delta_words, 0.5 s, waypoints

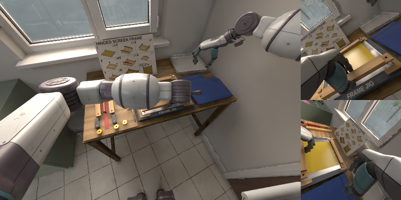R 314 416 590, 0 100 -1, -82 1 57, 50, tips 22 23 153, 30 93 155, 6 93 154. L 102 553 395, 0 100 -1, 29 -2 -96, 24, tips 21 -35 153, 30 -79 154, 6 -80 154. Base. Head -8 54. Camera 639, 0 80 59, 100 0 0

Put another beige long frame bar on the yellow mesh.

R right 0 open 1i500500500m500501500 L right 2 down 1 near 1 close 15t503470490i499520493m500511496 B500500500 E500500
